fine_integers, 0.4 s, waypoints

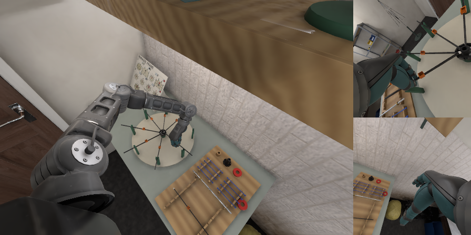R 361 -49 1301, 0 0 -100, 100 0 0, 96, tips 15 -12 123, 21 106 124, 4 106 125, -13 107 122. L 356 439 898, 8 -26 -96, 95 30 0, 0, tips 15 -37 124, 23 -52 126, 6 -52 126, -10 -43 56. Base. Camera 190 70 1641, 25 58 -78, 92 -40 0
36084,-4924,130068,-22205,-22216,3,9600,1495,-1205,12306,2111,10565,12424,395,10633,12532,-1254,10669,12163,35603,43871,89788,17227,23433,-2366,0,1497,-3730,12410,2338,-5186,12586,619,-5214,12552,-984,-4291,5589,0,0,0

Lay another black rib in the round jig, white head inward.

36084,-4919,130070,-22205,-22215,2,9600,1492,-1200,12307,2112,10562,12425,393,10631,12533,-1256,10666,12164,35494,43832,88317,17169,23366,-2482,0,1497,-4629,12110,2251,-4642,12436,579,-4747,12327,-982,-4295,5581,-1,-3,0
